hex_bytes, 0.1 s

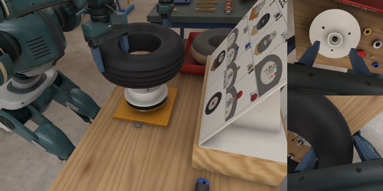R -115 290 499, 0 100 -1, -73 -1 -68, 77. L 76 405 968, 0 100 0, -31 0 -95, 66. Base. Camera 529, -7 65 76, 100 10 0

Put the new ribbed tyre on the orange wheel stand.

7F88028B0800800800636800800800800800800662800800800
